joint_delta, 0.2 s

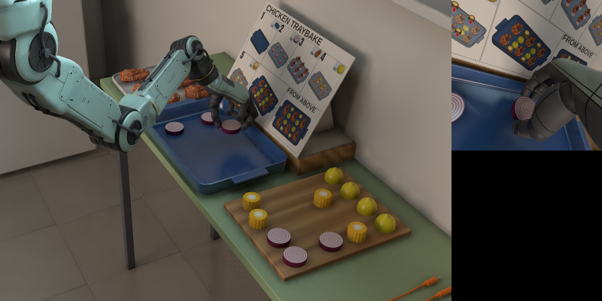R joints -48 35 68 -32 -84 59, 612 440 920, 0 0 -100, 97 -23 0, 48, tips 20 22 148, 31 88 149, 8 90 150, -13 52 67. Torso joints 705. Base. Camera 110 -1057 1900, 26 79 -56, 96 -29 2

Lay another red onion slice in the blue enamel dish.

R500500498500501500485t500513498i499496499m500492498r500500500
